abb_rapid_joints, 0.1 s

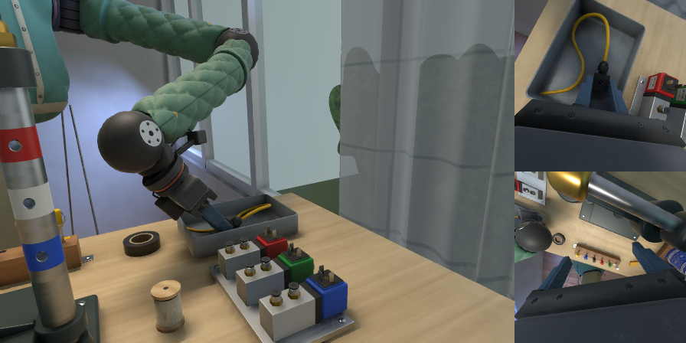R joints 69 61 -62 121 -94 104 -123, 658 -318 329, 0 0 -100, 0 -100 0, 110. L joints 74 14 -104 92 53 -106 147, 748 -13 38, 26 56 -79, 91 -42 0, 27. Torso joints 745. Camera 1074 -449 274, -47 84 -26, 88 48 -5
T_ROB_R: MoveAbsJ [69.2,60.9,-61.5,120.6,-94.0,103.5,-123.3], vmax, fine, tool0;
T_ROB_R: g_MoveTo 110.0;
T_ROB_L: MoveAbsJ [74.1,14.2,-103.5,91.6,52.5,-105.6,147.0], vmax, fine, tool0;
T_ROB_L: g_MoveTo 26.9;
Set_torso [745.5];

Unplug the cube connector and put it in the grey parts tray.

T_ROB_L: MoveAbsJ [74.1,14.2,-103.5,91.6,52.6,-105.7,146.9], vmax, fine, tool0;
T_ROB_L: g_MoveTo 42.9;
